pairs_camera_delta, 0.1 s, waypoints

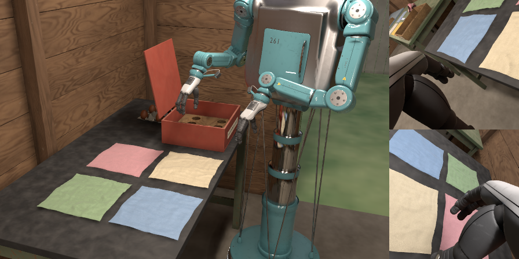R -24 -90 1723, -1 92 40, -67 29 -69, 68, tips 15 5 125, 21 88 126, 4 88 125. L 204 22 1561, -1 92 39, 67 -29 69, 96, tips 15 12 123, 21 -106 124, 4 -106 125. Base. Camera 1618, 1 -92 -39

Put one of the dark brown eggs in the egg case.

R: position x=+1 y=-1 z=+1 rotation rx=-0.1 ry=+0.0 rz=+0.0 grip=-1 thumb thumb_x=+0 thumb_y=+0 thumb_z=+0 index index_x=+0 index_y=+0 index_z=+0 middle middle_x=+0 middle_y=+0 middle_z=+0 | L: position x=+0 y=-1 z=+1 rotation rx=-0.1 ry=+0.0 rz=+0.0 | base forward=-35 left=-17 turn_left=-0.1
